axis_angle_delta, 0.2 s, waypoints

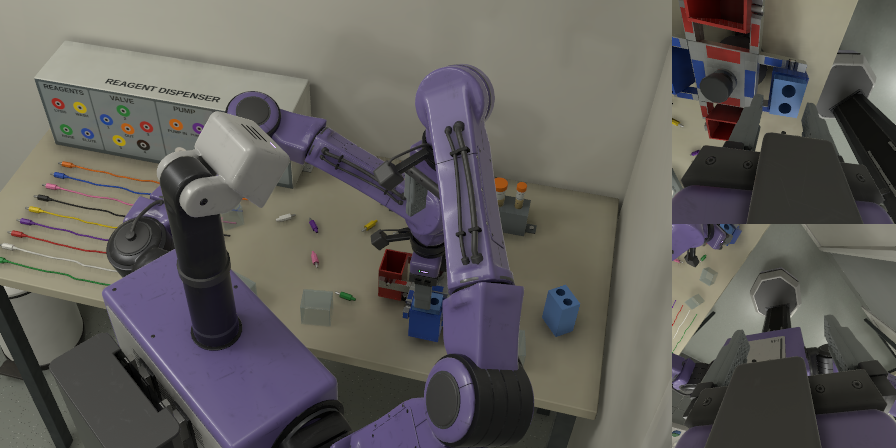R 334 -132 560, 0 0 -100, 0 -100 0, 94. L 496 46 136, 0 0 -100, -81 -58 0, 50. Base. Camera -264 -684 1414, 42 55 -72, 78 -63 -2

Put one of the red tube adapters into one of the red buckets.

right position: -0.1 0.1 0.0
left position: -1.5 5.6 1.8; rotation: 0.00 0.00 1.00 5.0; gripper: 7.5
base: 0.0 0.0 0.0
